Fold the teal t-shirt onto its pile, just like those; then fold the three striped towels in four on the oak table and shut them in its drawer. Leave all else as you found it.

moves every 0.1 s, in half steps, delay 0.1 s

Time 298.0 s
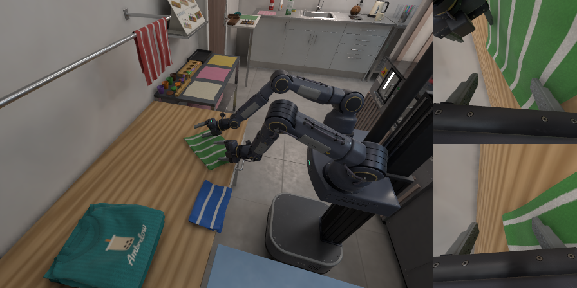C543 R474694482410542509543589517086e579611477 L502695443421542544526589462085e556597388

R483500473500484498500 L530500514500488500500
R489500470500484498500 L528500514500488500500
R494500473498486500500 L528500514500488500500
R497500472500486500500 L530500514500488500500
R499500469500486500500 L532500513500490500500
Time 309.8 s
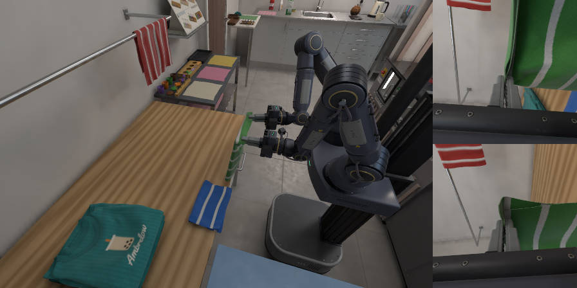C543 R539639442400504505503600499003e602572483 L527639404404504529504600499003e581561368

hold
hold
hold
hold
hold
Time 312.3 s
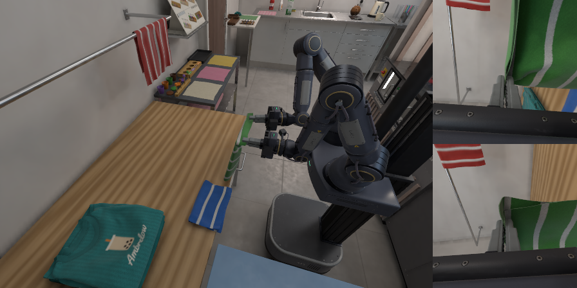C543 R539640442400504505503600499003e600573482 L528640404404504529504600499003e580562369

R502532501 L500530498e466532531
R493532504 L490532502
R483524508 L483524506
R476512510 L475512508
R466504512500500498500 L466504512500500498500
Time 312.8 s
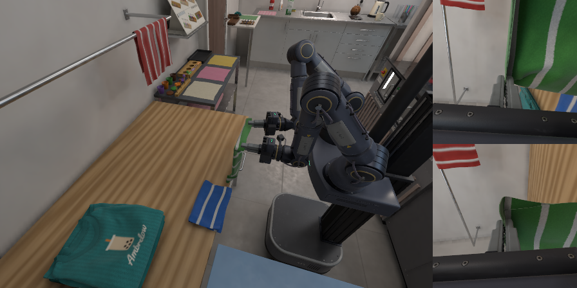C543 R538648442400503505503600499003e594579480 L527648404404504529503600499003e572569375

R460504515e505502519 L460502514
R457506518500500498500e503506520 L458504514500500498500
R459508516499500496500e500508516 L458508514499500496500
R459512516 L456514514
R459518516499500496500 L458518514499498496500
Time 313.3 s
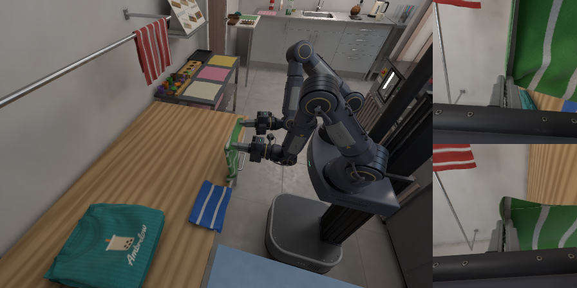C543 R528650446400505505505600499003e594581484 L516650407405505529505600499003e571570374

R459522516 L460522514
R459522516499500496500 L460522515499500496500
R462526515499500496500 L462526515497500497500
R464530515497500497500 L464530513497500495500
R466534512497500495500 L466534512499500494500
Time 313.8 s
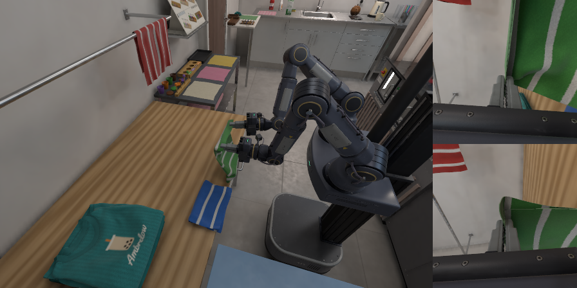C543 R516656449401509505509600498003e592585485 L505655411405509529508600498003e567574376

R468536512499500494500 L465534510499500494500
R468536512499500494500e485532508 L468536512499500494500
R470538513499500494500 L470538511499500494500e484530518
R470538513499500494500 L472538511499500494500
R470538511499500494500 L470538511497500495500
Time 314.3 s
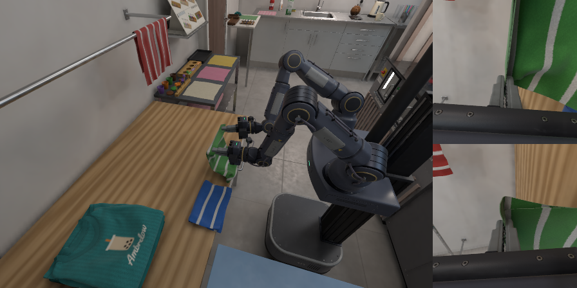C543 R507665452401514505513599496003e588592486 L495665414405514529514599496003e562581379

R471536509499500494500 L469534509497500495500
R472532511497500495500 L471534509499500494500
R472532511497500495500 L471532509499500494500
R472530511499500494500 L472530511499500494500
R472530511499500494500 L474528510497500495500
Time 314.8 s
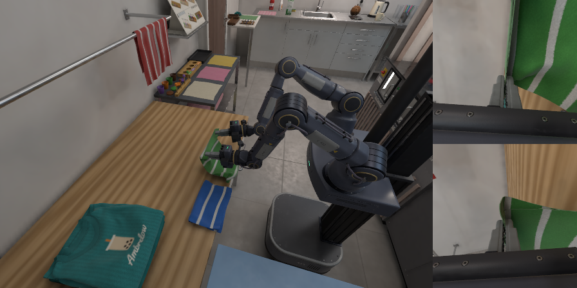C543 R500674454402518504518598494003e585599486 L488674416406519529518598495003e558589382

R474528510499500494500 L475528508499500494500
R476526510499500494500 L475526508499500494500
R478524509499500494500e493524504 L475524508499500494500
R479520509e493526504 L479522507
R481520508499502496500 L481520507497500497500
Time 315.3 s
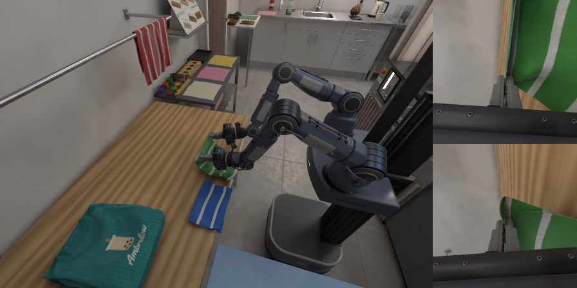C543 R492682456403523504523597493003e583605486 L480681418407524528523597493003e555594383

R483518506499502496500 L483518506497500497500
R487514505499500496500 L485512506499500496500
R493508504 L493508504
L498502500
hold
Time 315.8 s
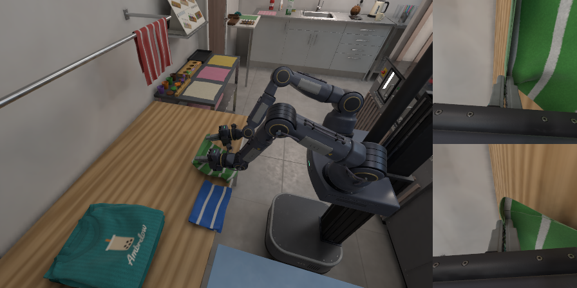C543 R487687458404526504526596493003e581609485 L475687420408527528526596492003e554598384

hold
R497498503 L498498500
R491500504 L493498504
R485500506 L487500505
R483500506 L485500506
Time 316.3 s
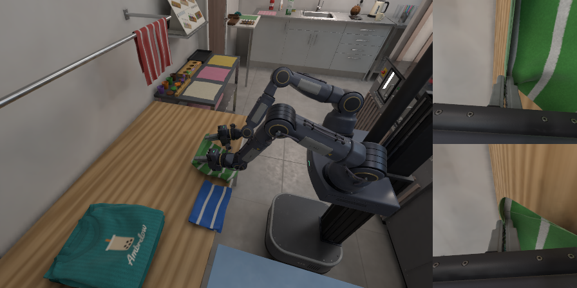C543 R485687458404526504526596493003e581609485 L474687420408527528526596492003e554599384

R483500506 L488500503
R487500505 L491500504
hold
R500498502 L498498500
hold
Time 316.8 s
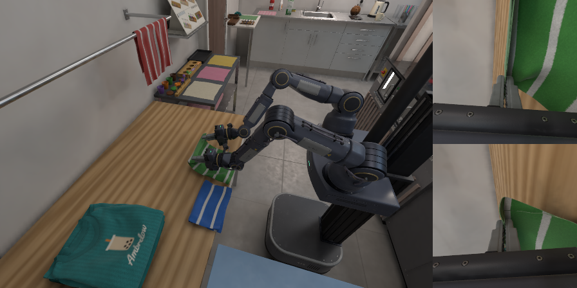C543 R482687459404526504526596493003e580611484 L471687421408527528526596492003e553601384

hold
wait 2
R512496497500500498500 L511496495500500498500
R521492493 L521492491e507486504
R528488489497500497500 L528490489499498496500e509480504
R532490486 L530492487497498497500
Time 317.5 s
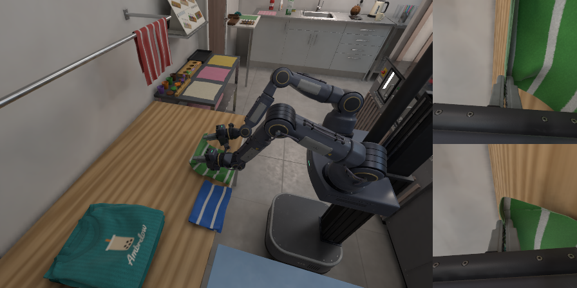C543 R484686458404527504527596492003e581610485 L473686420408528529527596492003e554599384

R535492484499500496500 L533492484497500497500
R541496480499500496500e507482504 L537494483499500496500
R543494482499502494500 L539494483499500494500
R547498481499502494500 L541498482499500494500
R546498479499500494500 L542498480497500495500
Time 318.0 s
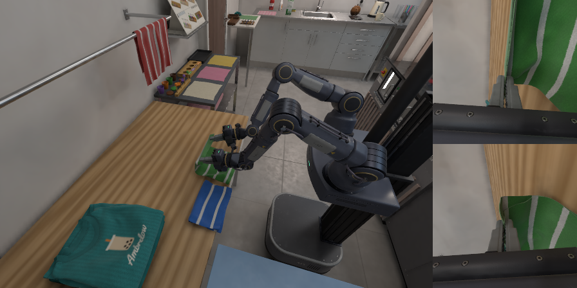C543 R494685455405531504531595491003e583604485 L482685416410533528531595491003e556593382

R548502478499500494500 L544504479497500495500
R550508478496500493500 L546508479496500493500
R550514478496500493500e500500502 L546516479498500492500
R552522475496500491500 L546520477498500490500
R552526475498500490500 L544526477498500490500e500500502
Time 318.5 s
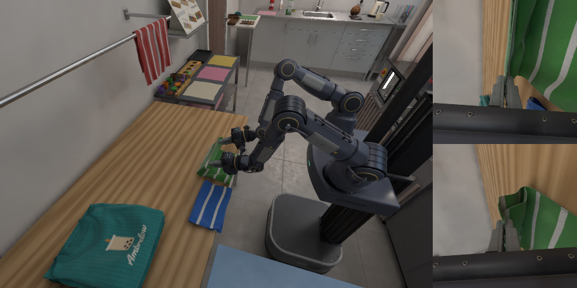C543 R506687449407537503536592489003e584600484 L494688411412538527537592489003e558589380

R550528476498500492500 L544526477496498493500e499506504
R546528479498500492500 L542528480496498493500e495510503
R545528481496500493500 L541526482498500492500e494510499
R541526482496500493500 L537524483499500494500e494512499
R540528485499500494500 L536526485499500494500
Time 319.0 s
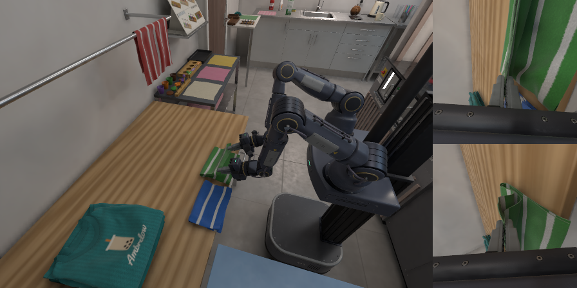C543 R518695444410544502543589487003e583602482 L504694407415545526543589487003e557590380

R536526485499500494500 L532524486497500495500
R532526488 L530522489
R528522489499500496500 L526520490499500496500
R525520492499500496500 L523518493499500496500
R519516493499500496500 L519514493499500496500
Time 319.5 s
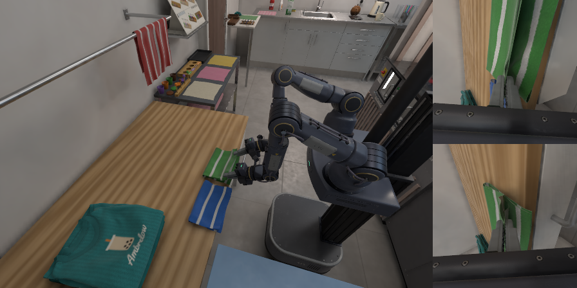C543 R526701441412547502547587486003e581606480 L512701404417549526547587486003e555594379

R512510497 L511508495
R506502499
hold
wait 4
L500498502
hold
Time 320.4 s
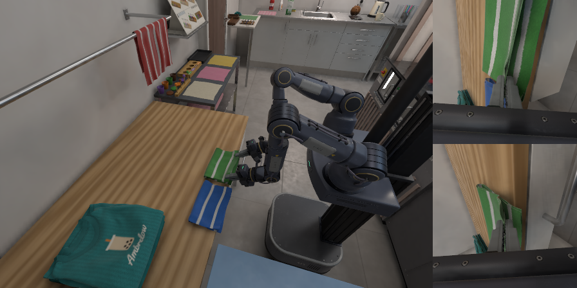C543 R528703440412548501548587486003e580608479 L513702403417550526548587486003e554596379

hold
hold
L508498498
R504498499 L511498495
L513498495
R504496499 L514498497
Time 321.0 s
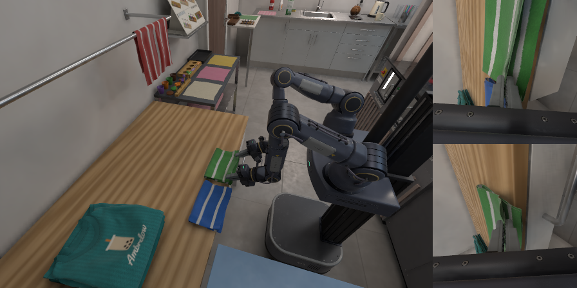C543 R528703440412548501548587486003e580608479 L514702403417550525548587486003e554596379

L510498498
hold
hold
R504496499500500502513 L504494499500500502513
R504492499501500504500 L506492499501500504500
R504492499 L504492499
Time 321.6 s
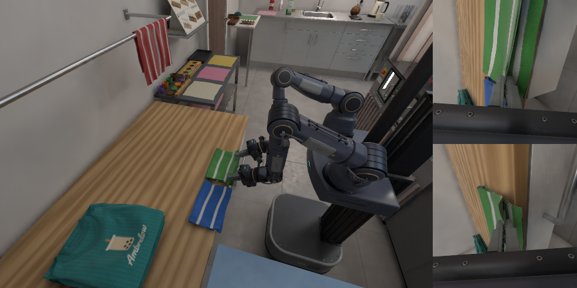C543 R528703440412548502547587486003e580607479 L516702403417550525547587486003e554596379

hold
hold
R504498499 L504498501
R514494497e501502506 L514494497
R523490495 L525490492
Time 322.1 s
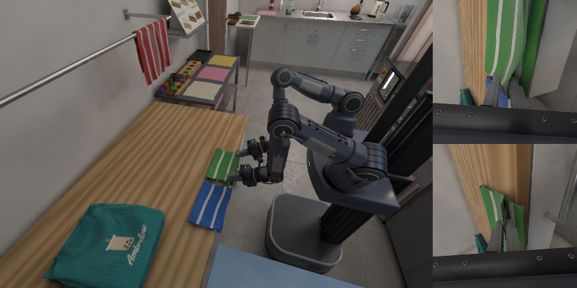C543 R529702440412547502546588486012e580607479 L516701402416549526546587486016e554596379

R533486492500500502500 L534486488500500502500
R537486489 L538486487e501500506
R535486490500500502500 L537488489500500502500
R529488493 L531488493500500502500
R518492496 L517494494
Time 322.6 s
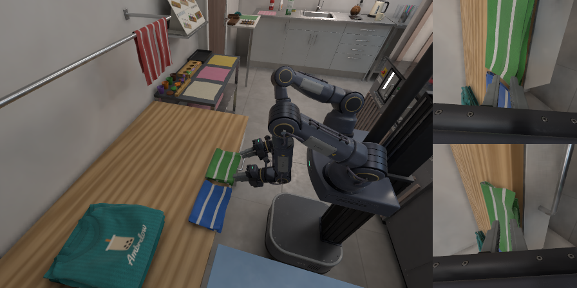C543 R536699438411546502545588486016e580606478 L524698400416548526546588486016e555595379

R508496498
L502498500
hold
hold
R496490501503500497500 L495490503499502496500
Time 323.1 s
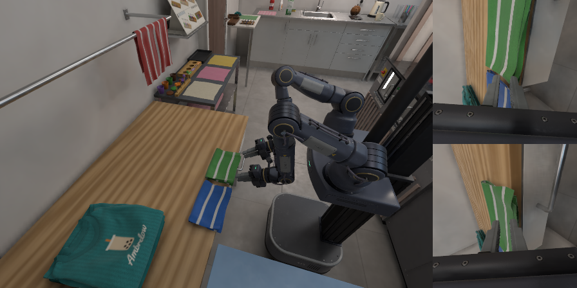C543 R538698438411546502545588486016e580605478 L526697399416547526545588486016e555595379

R490482500504498493500 L487482505496504493500
R482474500505498488500 L479476507496504491500
R478474501507498484500 L476478510495506487500
R472478504508496482500e521452503 L470480511494506483500
R469486507508496482500e519462504 L466486512494506483500
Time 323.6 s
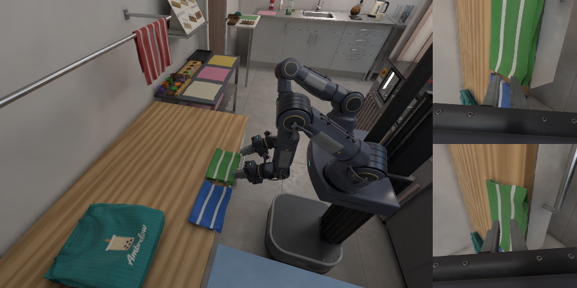C543 R534693438416554503553584491016e583597478 L521693401421555527552584482016e559585376

R460494512507496486500e513474501 L458494514495506487500
R454500513505498488500e506490499 L453504517
R449512518 L451516518
R449522520 L455524517
R464530515 L470528511
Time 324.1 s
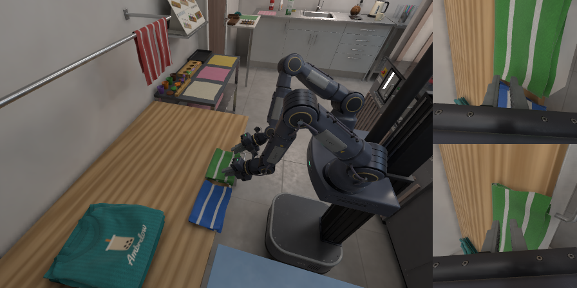C543 R522694441421562504561579497016e586592478 L509695405426561528557579478016e562581375

R481530508 L487530505
R495532503 L496530501500500500500
R499530502 L498528500
R502520500 L502518501
hold
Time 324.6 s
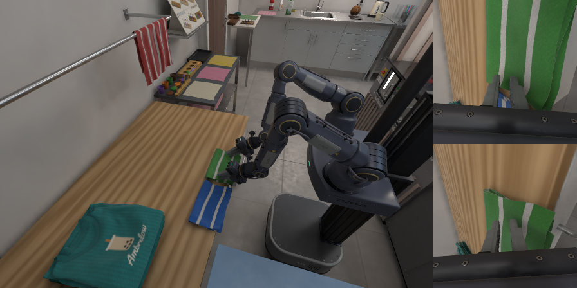C543 R518702442421562504561579497016e583600478 L505702406426561528558579478015e557589376

R506500499 L508500498
R508500498 L510500498
R511500495e499504504 L511500495
R513498495 L513498495
R516500496 L514498497
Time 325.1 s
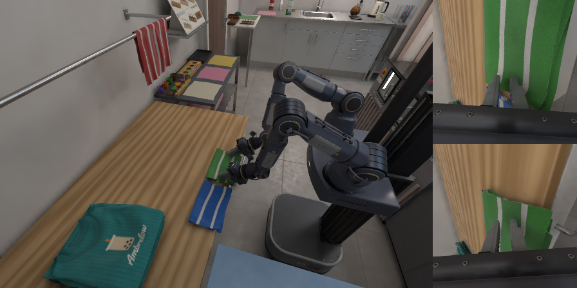C543 R519703442421561504561579497015e582600478 L507703405426561528557579478015e557590376

R514500497 L512498497
hold
R504496499 L504498499
R504486499 L504488499e508488506
R504476499 L504474499
